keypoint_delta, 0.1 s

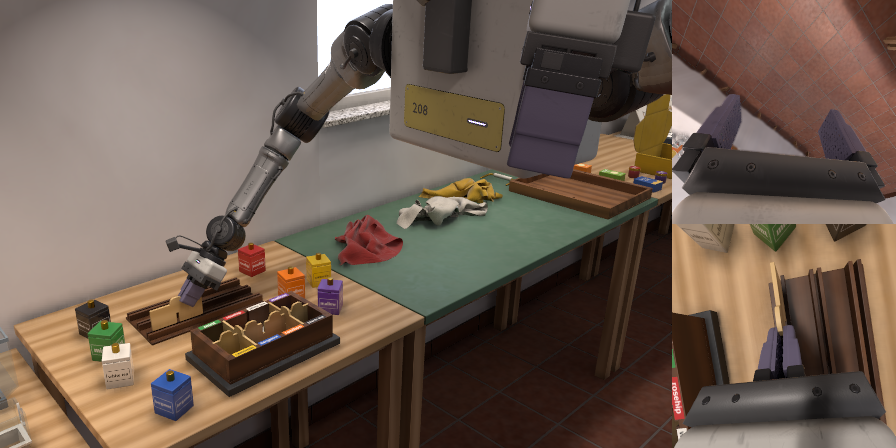R -345 710 1305, -50 76 -40, -63 0 78, 4. L 142 116 435, -17 98 -9, 26 13 96, 94. Camera 785, 0 37 93, 100 0 0

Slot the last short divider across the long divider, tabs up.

R507466492493500508500500502 L500500500500500500500500500
